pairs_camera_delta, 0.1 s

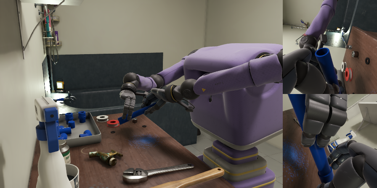R -56 88 833, -21 95 -24, 9 -22 -97, 42, tips 17 11 105, 26 69 107, 7 69 107. L 20 58 849, -72 67 18, 30 54 -78, 14, tips 14 -23 105, 26 -53 106, 7 -53 106. Camera 1172, 0 -97 -23

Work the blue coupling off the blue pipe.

R: position x=-2 y=+1 z=+2 grip=-6 thumb thumb_x=+0 thumb_y=+5 thumb_z=+0 index index_x=+0 index_y=-5 index_z=+0 middle middle_x=+0 middle_y=-5 middle_z=+0 | L: position x=+0 y=+0 z=+0 grip=-14 thumb thumb_x=-1 thumb_y=-11 thumb_z=-3 index index_x=+0 index_y=+8 index_z=-3 middle middle_x=+0 middle_y=+5 middle_z=-2
